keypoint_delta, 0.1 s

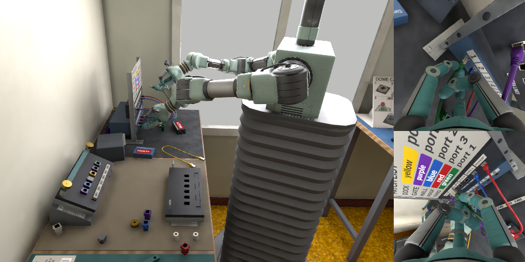R -179 470 1303, -80 51 -32, 48 86 17, 15, tips 0 28 100, 8 4 147, -9 5 147. L -226 630 1185, -78 63 -6, -63 -77 9, 16, tips 0 -28 100, 10 -4 147, -8 -2 146. Base. Camera 697, 2 48 88, 100 -5 0

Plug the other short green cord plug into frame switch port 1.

R500500500498496499502504501t500500499i480499490m520498490 L502500500509512499491488501t500500500i491502496m509501496 B500500500
